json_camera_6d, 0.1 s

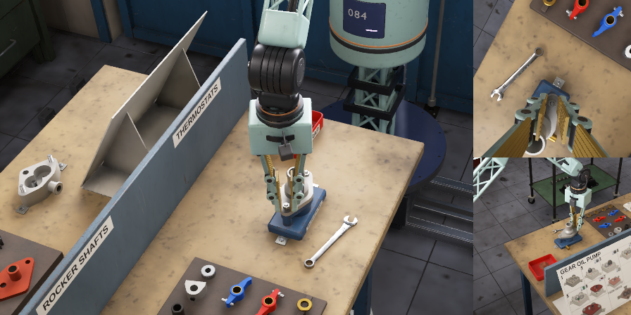R 103 87 1644, 9 72 68, -99 3 10, 20. Camera 1296, -9 -72 -68
{"arm": {"position": [0.103, 0.087, 1.644], "rotation": [-0.056, 0.689, -0.722, -0.994, 0.026, 0.102], "gripper": 0.020}}

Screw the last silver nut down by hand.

{"arm": {"position": [0.102, 0.087, 1.642], "rotation": [0.256, 0.663, -0.704, -0.961, 0.251, -0.114], "gripper": 0.020}}
